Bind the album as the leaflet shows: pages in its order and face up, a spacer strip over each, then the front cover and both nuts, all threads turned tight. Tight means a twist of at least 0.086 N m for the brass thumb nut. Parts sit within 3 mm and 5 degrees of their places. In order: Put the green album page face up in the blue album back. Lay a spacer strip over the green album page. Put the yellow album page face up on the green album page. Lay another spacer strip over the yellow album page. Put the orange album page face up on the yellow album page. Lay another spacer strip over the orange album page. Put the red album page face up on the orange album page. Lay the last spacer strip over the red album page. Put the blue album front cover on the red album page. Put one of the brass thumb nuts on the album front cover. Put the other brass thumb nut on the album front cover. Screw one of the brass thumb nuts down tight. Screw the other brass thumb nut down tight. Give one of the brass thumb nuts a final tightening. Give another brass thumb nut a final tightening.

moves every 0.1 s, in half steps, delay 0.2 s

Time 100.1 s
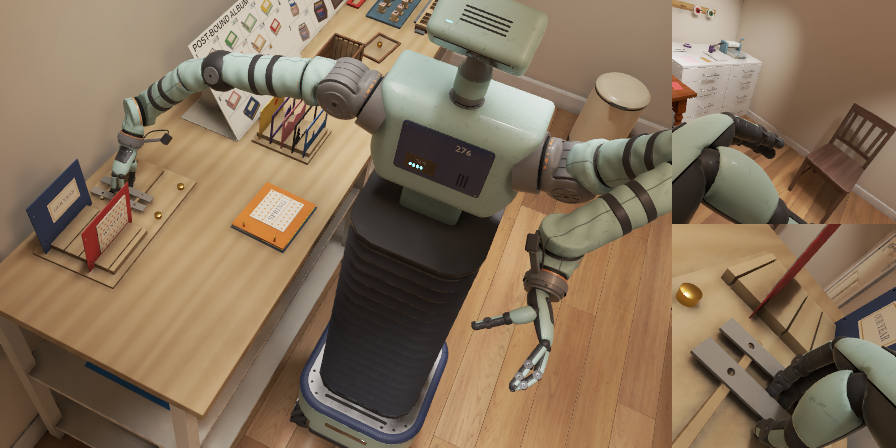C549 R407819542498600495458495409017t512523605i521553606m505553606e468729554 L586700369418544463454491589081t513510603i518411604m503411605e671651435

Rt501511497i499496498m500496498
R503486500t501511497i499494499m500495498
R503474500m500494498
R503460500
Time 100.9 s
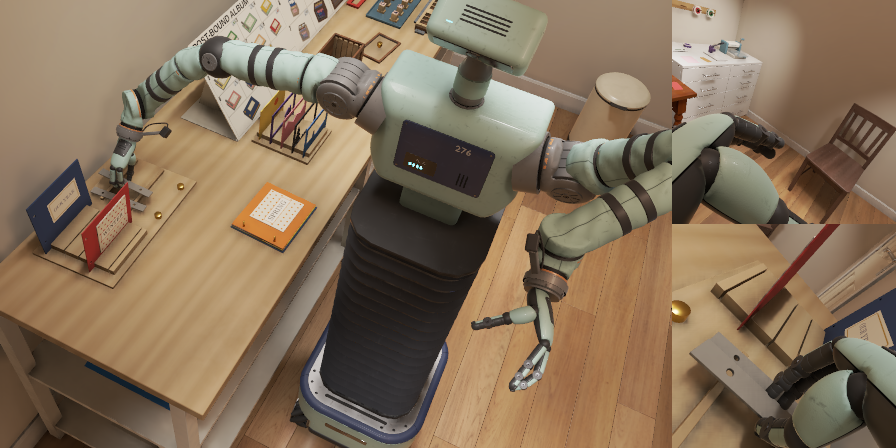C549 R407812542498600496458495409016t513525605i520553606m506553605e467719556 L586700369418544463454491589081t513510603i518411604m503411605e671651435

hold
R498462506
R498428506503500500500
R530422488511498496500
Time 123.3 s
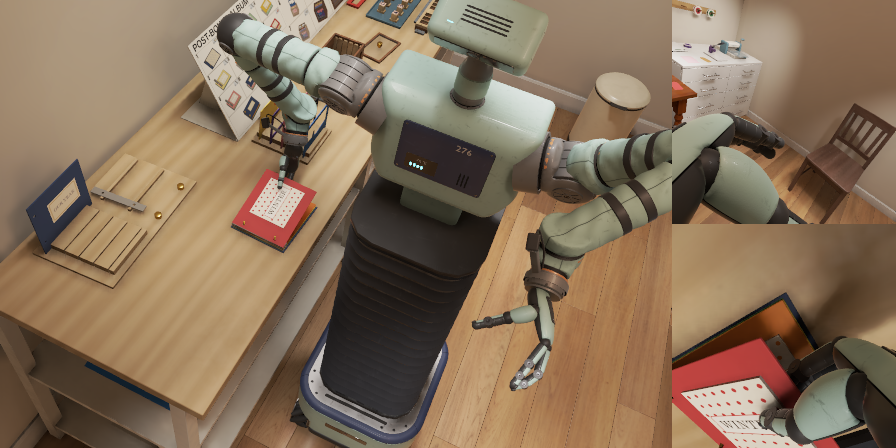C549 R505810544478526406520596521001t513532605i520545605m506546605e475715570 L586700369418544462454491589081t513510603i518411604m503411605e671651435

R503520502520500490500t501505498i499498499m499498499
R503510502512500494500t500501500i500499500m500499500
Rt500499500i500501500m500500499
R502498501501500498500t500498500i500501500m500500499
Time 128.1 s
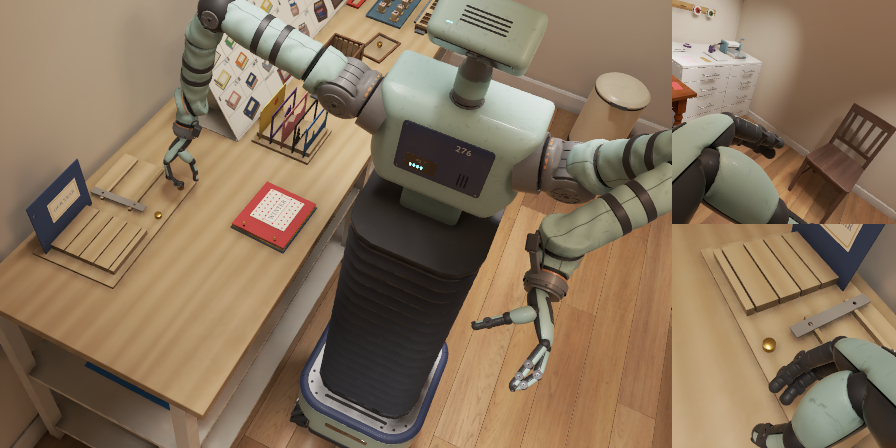C549 R444804538545583467411539476027t513520604i520559605m505559605e468690553 L586700369418544463455491589081t513510603i518411604m503411605e671651435

R417506484501440541500
R416506488503442542500
R417506490501444541500
R423506489500448540500
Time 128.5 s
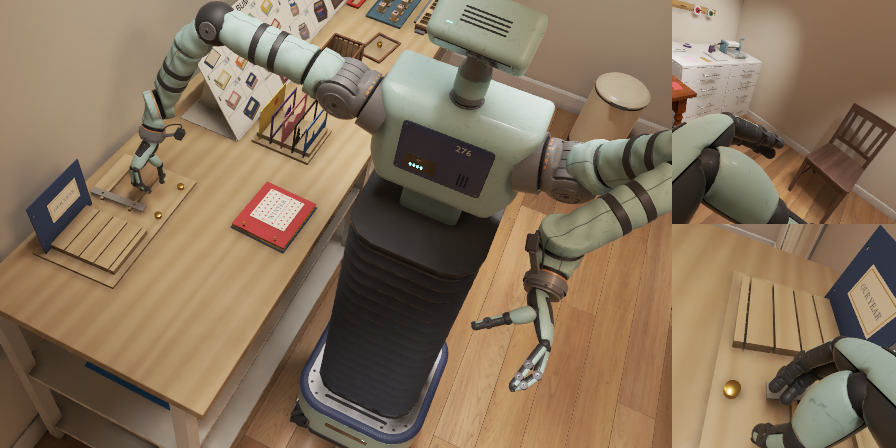C549 R424806534529595488425515435027t513520604i520559605m505559605e466700554 L586700369418544463455491589081t513510603i518411604m503411605e671651435

R438504493502458534500
R454502495501468526500
R477500497499482514500
R496498499
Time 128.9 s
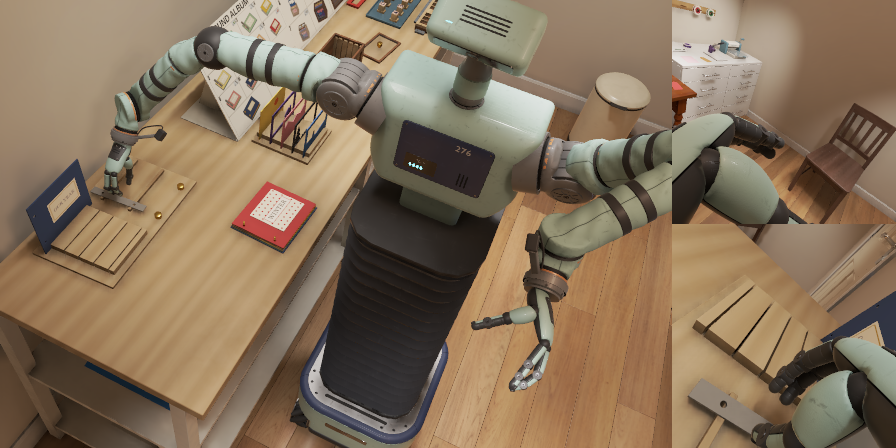C549 R405808533502600497457498410027t513520604i520559605m505559605e465717552 L586700369418544463455491589081t513510603i518411604m503411605e671651435

hold
hold
hold
hold
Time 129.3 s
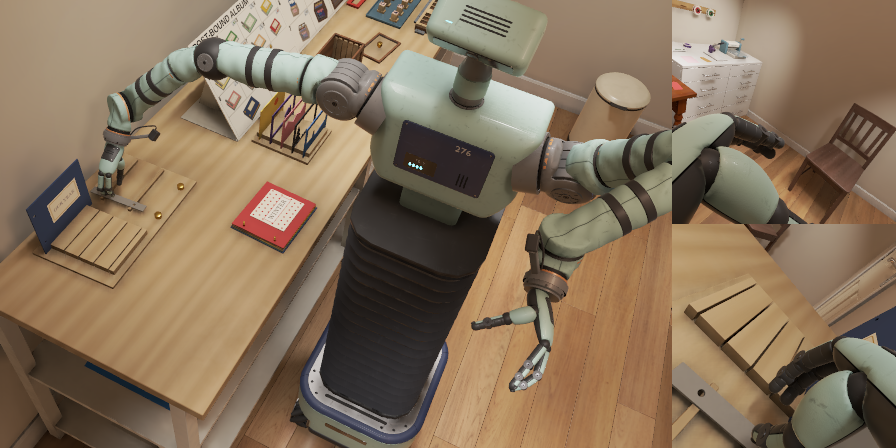C549 R402808533499600496462496408027t513520604i520559605m505559605e465719552 L586700369418544463454491589081t513510603i518411604m503411605e672651435

R505516504500498500500
R508534506500496500500
R505534504499496502500
R502528501
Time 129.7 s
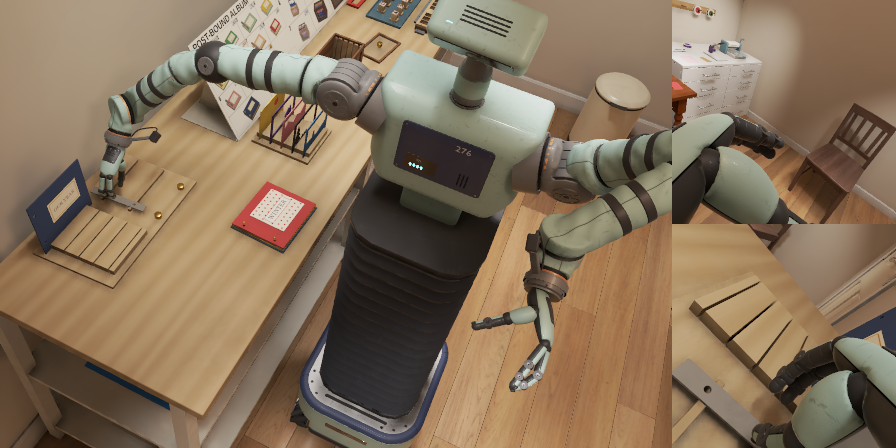C549 R403811533499600496463496407027t513520604i520559605m505559605e465721551 L586700369418544463454491589081t513510603i518411604m503411605e671651435

R503524500
R503518500
hold
hold
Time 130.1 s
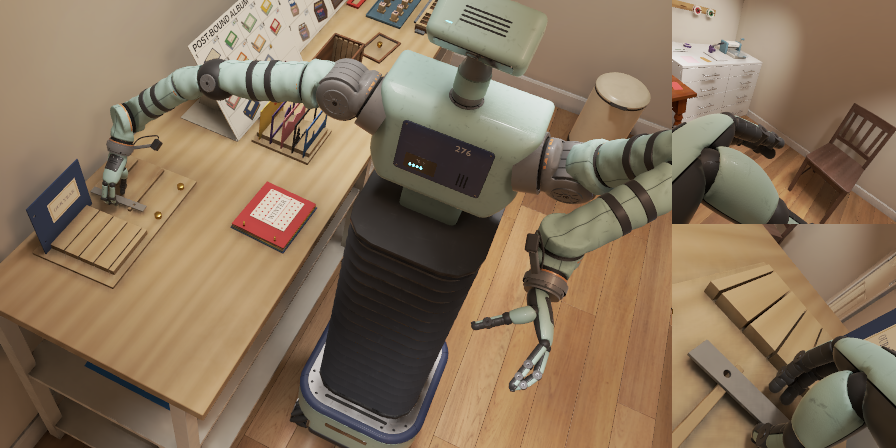C549 R403818533498600495464495407027t513520604i520559605m505559605e466731549 L586700369418544463454491589081t513510603i518411604m503411605e671651435

hold
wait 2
R503496502
hold
hold
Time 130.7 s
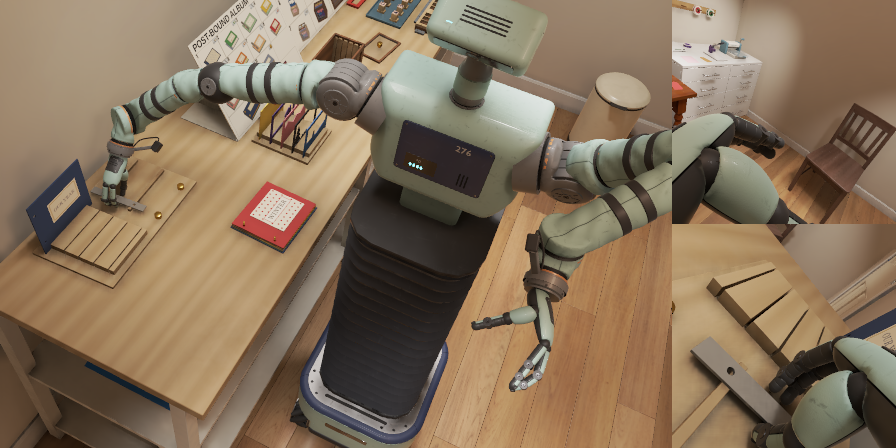C549 R403819533498600496464495407027t513520604i520559605m505559605e467733548 L586700369418544463454491589081t513510603i518411604m503411605e671651435

hold
Rt500505500i500494500m500495500
hold
Rt500505500m500495500
Rt500504500i500494500m500495500
Rt500499500i500498500m500495500
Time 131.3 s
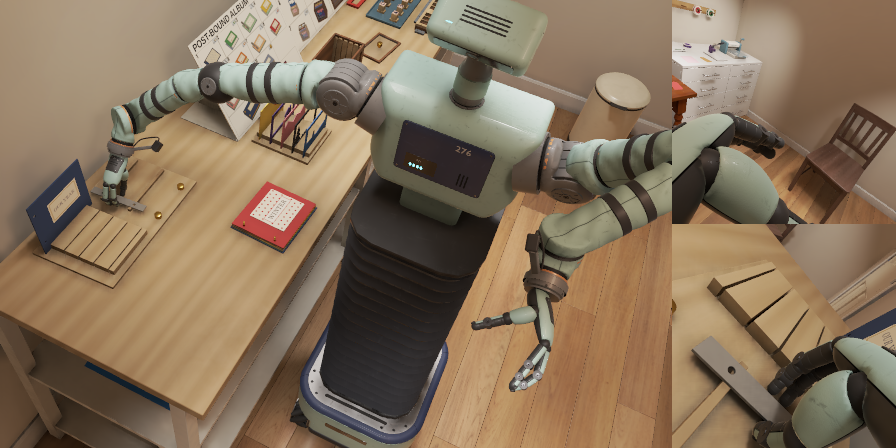C549 R403819533498600496464495407019t513523605i520555606m505555605e467732548 L586700369418544463454491589081t513510603i518411604m503411605e671651435

Rt500504499i499498499m500499499
Rt501509497i499497498m500498498
Rt501512497i499497499m500498498
R502492501t501510497i499496499
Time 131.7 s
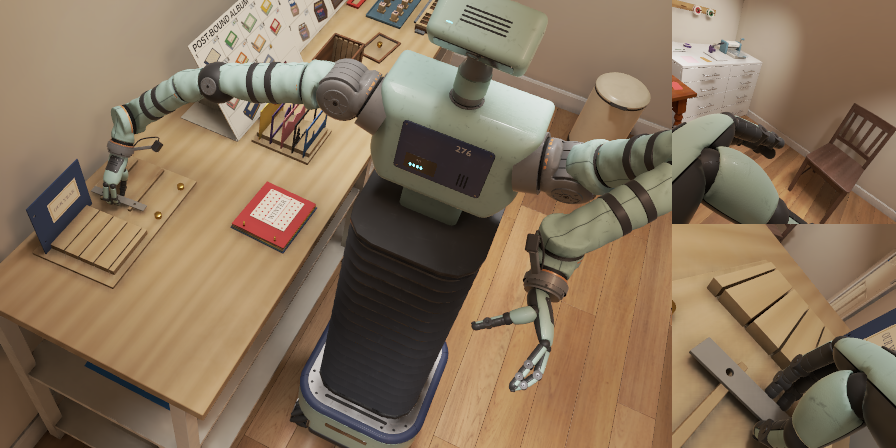C549 R403819533498600496464495407017t513523605i520553605m506553605e467732548 L586700369418544463454491589081t513510603i518411604m503411605e671651435

R502482501i499495499m499496499
R503468500
R503450500t500508498
R504454501
